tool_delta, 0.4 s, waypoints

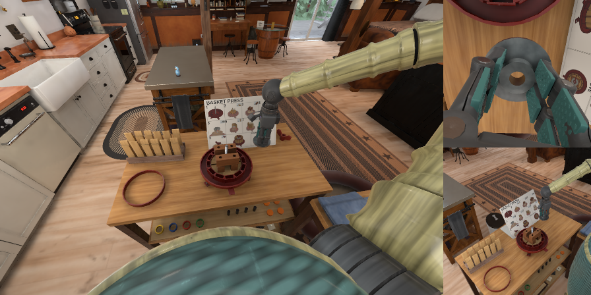R 192 504 548, 0 100 1, 11 -1 99, 37. Base. Camera 705, 0 72 69, 100 0 0

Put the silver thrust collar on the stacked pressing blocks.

R614451433500500500464 B500500500
